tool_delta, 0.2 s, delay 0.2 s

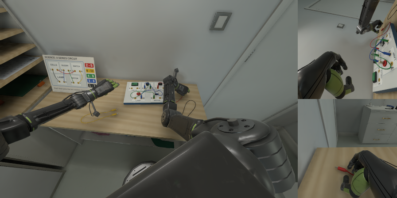R 286 604 592, 25 84 48, 89 0 -45, 9, tips 18 30 107, 18 64 108, 6 43 75, -10 40 67, -21 39 60. L -221 451 476, 22 55 80, -81 57 -17, 10, tips 18 -29 106, 18 -65 107, 7 -43 74, -10 -40 67, -21 -39 60. Base. Head -29 50. Camera 641, 0 77 64, 100 0 0

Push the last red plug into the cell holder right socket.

R507517524497500504501t500499500i500500500m500500500r500500500l500500500 L500500500500500500501t500501500i500500500m500500500l500500500 E500500
